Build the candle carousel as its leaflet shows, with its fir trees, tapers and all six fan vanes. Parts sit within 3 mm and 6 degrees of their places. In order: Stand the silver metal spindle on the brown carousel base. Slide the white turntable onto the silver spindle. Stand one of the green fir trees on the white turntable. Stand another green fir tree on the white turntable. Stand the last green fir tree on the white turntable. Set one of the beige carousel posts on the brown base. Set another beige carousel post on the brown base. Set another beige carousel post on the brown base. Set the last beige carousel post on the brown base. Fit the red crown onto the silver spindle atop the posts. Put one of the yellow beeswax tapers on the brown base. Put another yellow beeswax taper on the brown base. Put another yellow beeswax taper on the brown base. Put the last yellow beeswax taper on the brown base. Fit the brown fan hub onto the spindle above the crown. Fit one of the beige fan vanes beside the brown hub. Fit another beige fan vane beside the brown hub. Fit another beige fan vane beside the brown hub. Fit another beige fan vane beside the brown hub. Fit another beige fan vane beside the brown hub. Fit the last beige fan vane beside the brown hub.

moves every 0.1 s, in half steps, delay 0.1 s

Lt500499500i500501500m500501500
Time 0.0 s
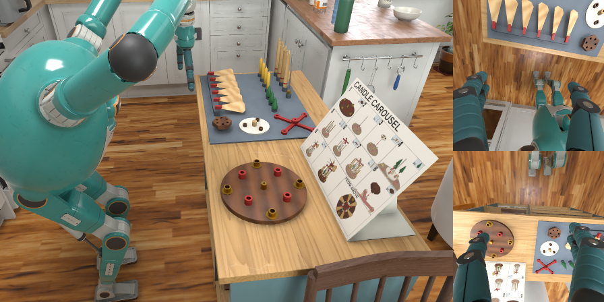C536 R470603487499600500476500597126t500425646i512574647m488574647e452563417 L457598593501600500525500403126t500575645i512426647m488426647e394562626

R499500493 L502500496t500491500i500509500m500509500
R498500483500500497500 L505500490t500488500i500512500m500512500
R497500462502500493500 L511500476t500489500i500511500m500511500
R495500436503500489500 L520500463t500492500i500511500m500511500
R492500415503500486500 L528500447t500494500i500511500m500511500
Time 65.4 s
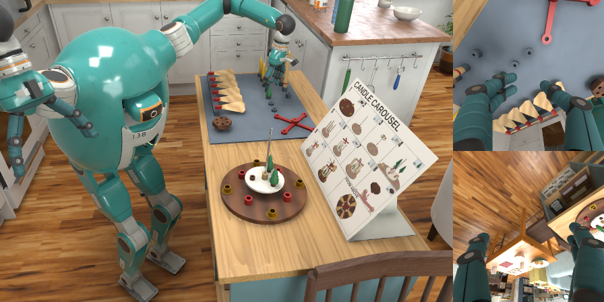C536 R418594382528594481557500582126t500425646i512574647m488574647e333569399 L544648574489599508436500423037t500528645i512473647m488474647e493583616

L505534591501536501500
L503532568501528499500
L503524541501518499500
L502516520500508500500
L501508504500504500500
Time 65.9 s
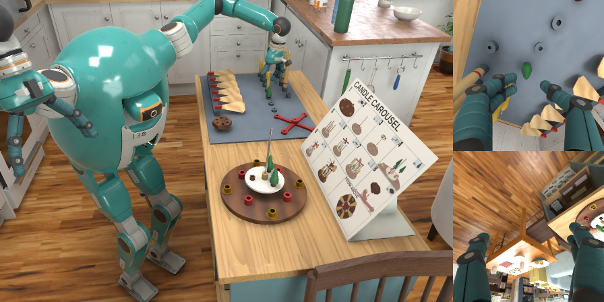C536 R418594382528594481557500582126t500425646i512574647m488574647e333569399 L544655590491599511421499439037t500528645i512473647m488474647e486584620

hold
hold
L500500500
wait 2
L500504500
L500510500
L499520501
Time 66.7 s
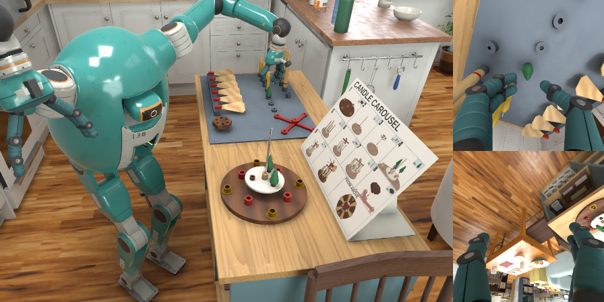C536 R418594382528594481557500582126t500425646i512574647m488574647e333569399 L544656590491599511420500439037t500528645i512473647m488474647e486584620

L499530501e504506499
L499538501500498500500
L500542500
L500540500
L500534500
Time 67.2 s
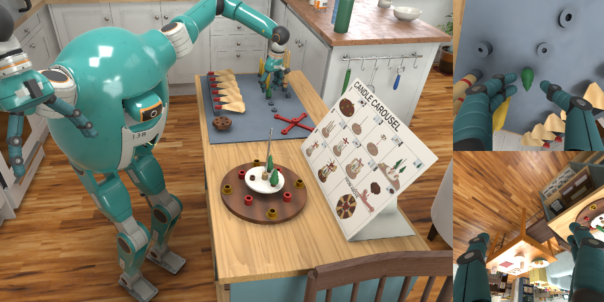C536 R418594382528594481557500582126t500425646i512574647m488574647e333569399 L544665590491599511421499439037t500528645i512473647m488474647e488584619

L501522501
L500512503
L500506500
hold
hold
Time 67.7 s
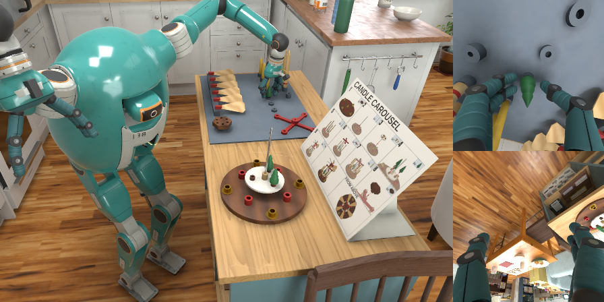C536 R418594382528594481557500582126t500425646i512574647m488574647e333569399 L544670590491599511421500439037t500528645i512473647m488474647e489584618

Lt500496500i500504500m500505500
Lt500495500i500505500
Lt500495500i500505500m500506500
Lt500495500i500505500m500506500
Lt500495500i500505500m500506500
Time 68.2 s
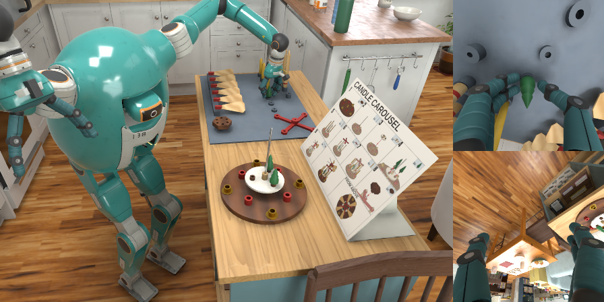C536 R418594382528594481557500582126t500425646i512574647m488574647e333569399 L544670590491599511421500439024t500521645i512480647m488481647e489584618

Lt500495500i500505500m500506500
Lt500495500i500505500m500506500
Lt500499500i500501500m500501500
Lt500496498i500502499m500503498
Lt500493497i500505498m500506497
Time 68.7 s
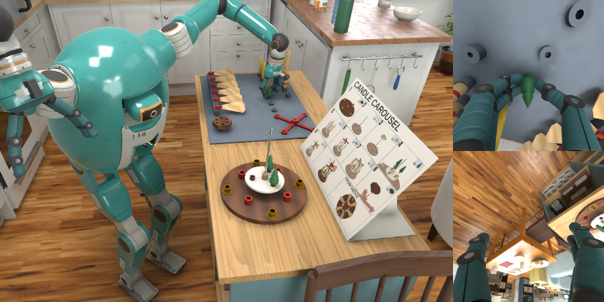C536 R418594382528594481557500582126t500425646i512574647m488574647e333569399 L544670590491599511421500439019t500519646i512482647m488483647e489584618

hold
Lt500493498
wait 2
L500494500
L500486500
L499476499
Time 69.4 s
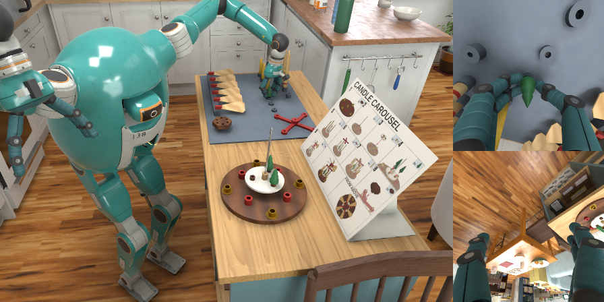C536 R418594382528594481557500582126t500425646i512574647m488574647e333569399 L544668590491599511421500439018t500518645i512483647m488484647e489584618

L497466494500504500500
L494456479500512500500e491508505
L489452459500520500500
L484456430500530500500
L477464407499538501500
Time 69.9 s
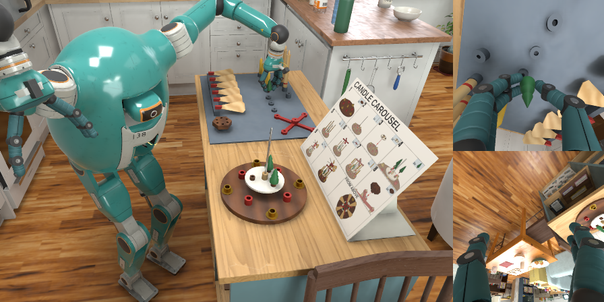C536 R418594382528594481557500582126t500425646i512574647m488574647e334569399 L542657581493599512413500451018t500518645i512483647m488484647e488584619

L472472390497542500500
L469478381497544500500
L468484380499544501500
L468488380499542501500
L468488380499540501500
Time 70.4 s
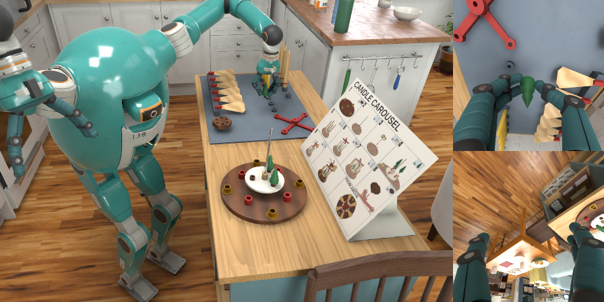C536 R418594382527594481557500582126t500425646i512574647m488574647e334569399 L534652550498599513401500490018t500518645i512483647m488484647e503580608

L468488377497540500500
L467490378496540501500e567466408
L465490380497540503500
L468488380499540501500
L465492380499540501500
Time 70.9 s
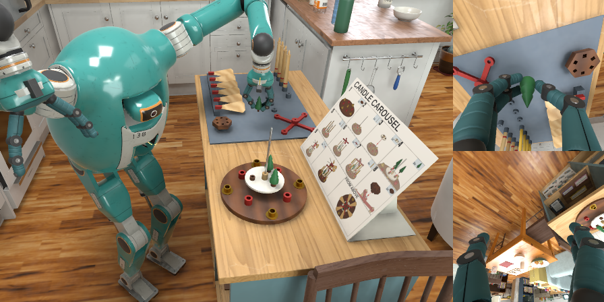C536 R418594382527594481557500582126t500425646i512574647m488574647e333569399 L526649520502599512403499524018t500518645i512483647m488484647e521571582

L466492381497540500500e536476383
L465492380497540503500e526480378
L468492380497540503500e516486376
L469494379499540501500e509492380
L472494379497540500500e502502384
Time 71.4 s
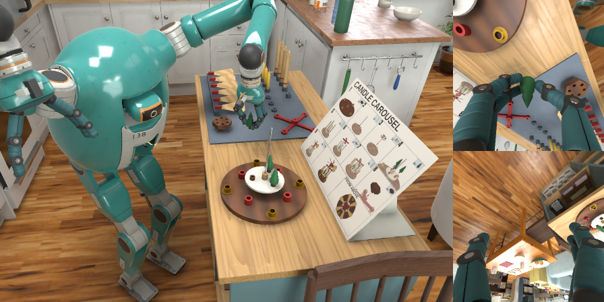C536 R418594382527594481557500582126t500425646i512574647m488574647e334569399 L516646483505599509421499561018t500518645i512483647m488484647e528567548

L476496377497542503500e493506387
L488500378497542503500
L499502381497542500500
L515514396497538500500
L526520413499532501500
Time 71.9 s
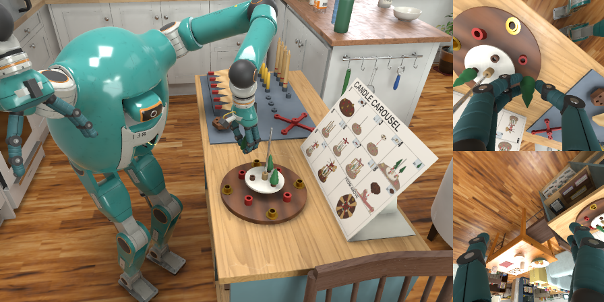C536 R418594382527594481557500582126t500425646i512574647m488574647e334569399 L513646454507600506447498585018t500518645i512483647m488484647e524572519

L529524440499524501500
L524524464497516500500
L513518485
L506510497499502499500
L501504501
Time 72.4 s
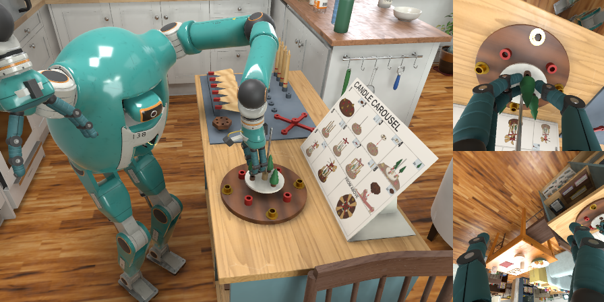C536 R418594382527594481557500582126t500425646i512574647m488574647e333569399 L519652442507600505461498592018t500518645i512483647m488484647e523578512

hold
hold
hold
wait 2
L500502500499500499500
L501506501496500498500
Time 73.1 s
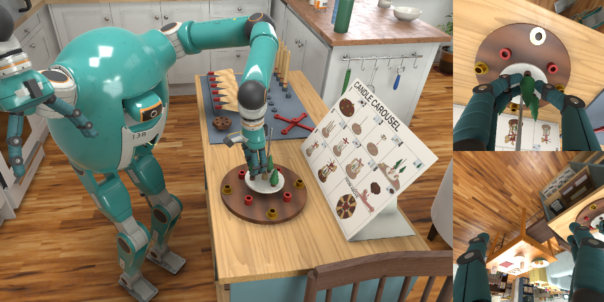C536 R418594382528594481557500582126t500425646i512574647m488574647e333569399 L519652442508600504462499592018t500518645i512483647m488484647e523578512

L501508501494500500500
L501510501
L501510501
L500512500499500499500e499498499
L499512499
